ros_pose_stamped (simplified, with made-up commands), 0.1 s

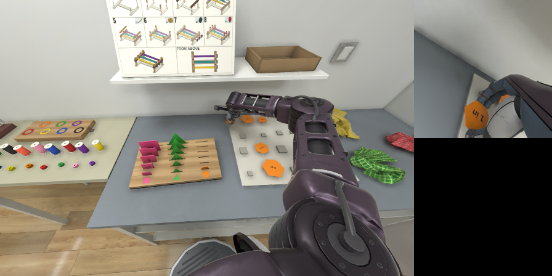R 572 -424 67, -4 2 -100, 73 -68 -4, 38, tips 12 13 105, 20 64 105, 5 65 105, -9 35 50, -18 34 45. Base. Head -28 47. Camera 121 -41 555, 60 -32 -73, -47 -88 0
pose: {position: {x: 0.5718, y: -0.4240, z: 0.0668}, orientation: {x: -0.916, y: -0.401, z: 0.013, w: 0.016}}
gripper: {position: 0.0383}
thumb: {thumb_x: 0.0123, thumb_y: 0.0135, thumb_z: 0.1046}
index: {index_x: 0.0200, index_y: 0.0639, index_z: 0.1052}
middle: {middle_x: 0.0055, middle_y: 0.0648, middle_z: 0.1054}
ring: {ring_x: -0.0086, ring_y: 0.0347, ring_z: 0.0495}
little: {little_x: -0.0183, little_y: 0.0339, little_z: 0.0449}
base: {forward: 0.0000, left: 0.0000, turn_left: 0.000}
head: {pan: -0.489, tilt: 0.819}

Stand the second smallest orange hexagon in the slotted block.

pose: {position: {x: 0.5541, y: -0.4013, z: 0.0680}, orientation: {x: -0.947, y: -0.320, z: 0.017, w: 0.031}}
gripper: {position: 0.0236}
thumb: {thumb_x: 0.0126, thumb_y: 0.0192, thumb_z: 0.1035}
index: {index_x: 0.0193, index_y: 0.0610, index_z: 0.1044}
middle: {middle_x: 0.0054, middle_y: 0.0613, middle_z: 0.1051}
ring: {ring_x: -0.0089, ring_y: 0.0343, ring_z: 0.0501}
little: {little_x: -0.0176, little_y: 0.0338, little_z: 0.0455}
head: {pan: -0.491, tilt: 0.819}
